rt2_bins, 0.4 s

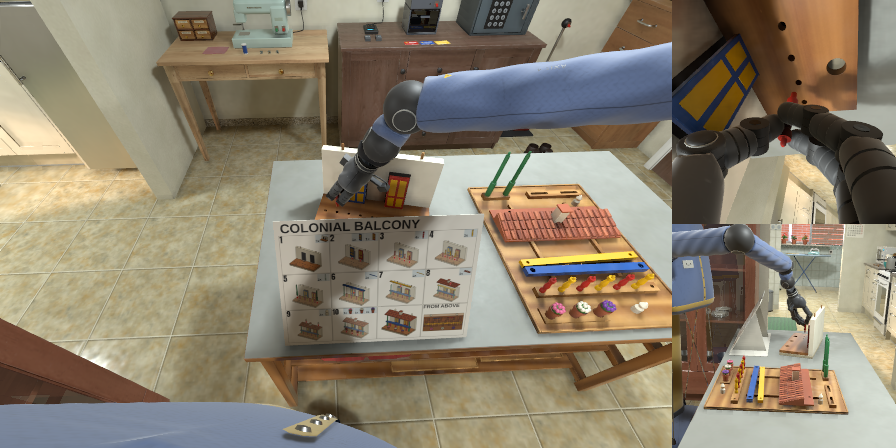R 710 253 900, 24 43 -87, -97 18 -18, 0, tips 0 -11 175, 15 3 175, -15 14 179. Base. Camera 130 28 1482, 60 25 -76, 38 -93 0

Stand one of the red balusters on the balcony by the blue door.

0 128 129 123 128 128 128 255 128 127 128 128 128 128 128 127 127 128 128 128
